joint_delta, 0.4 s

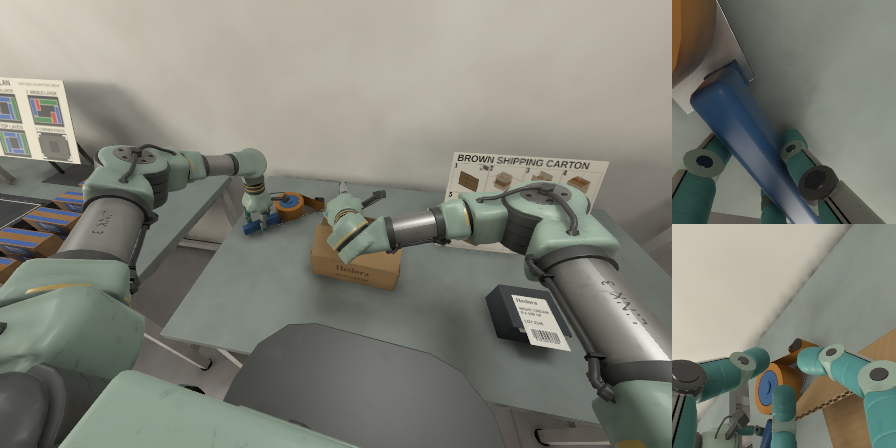R joints 89 3 -107 107 43 -97 -47, 578 124 194, 88 29 -37, -35 -12 -93, 24, tips 0 -20 147, 17 10 146, -17 10 147. L joints 92 41 -120 62 128 -83 93, 572 406 27, -7 6 -100, -62 -79 0, 39, tips 0 5 153, 26 -25 157, -29 -29 157. Torso joints 315. Base. Head 14 45. Camera 103 19 592, 68 17 -71, 25 -97 0

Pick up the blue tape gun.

R500499500498500502499499t500500500i500500500m500500500 L492496498489502497498509t500476485i436545434m567549435 B500500500
